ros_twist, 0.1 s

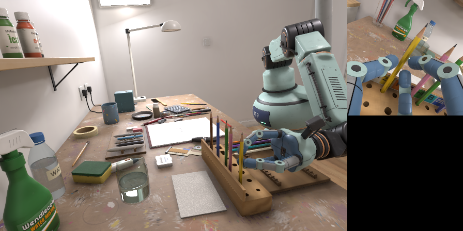R 463 572 106, 100 0 0, 0 -100 0, 15, tips 0 -19 147, 12 6 147, -12 7 147. Base. Camera 669 903 328, -16 -94 -30, -98 19 -7

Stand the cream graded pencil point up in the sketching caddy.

twist: {linear: {x: -0.126, y: -0.023, z: 0.006}, angular: {x: -0.01, y: 0.33, z: 0.38}}
gripper: {position: 0.015}
thumb: {thumb_x: 0.000, thumb_y: 0.000, thumb_z: 0.000}
index: {index_x: 0.000, index_y: 0.000, index_z: 0.000}
middle: {middle_x: 0.000, middle_y: 0.000, middle_z: 0.000}
cmd_vel: {linear: {x: 0.000, y: 0.000}, angular: {z: 0.00}}
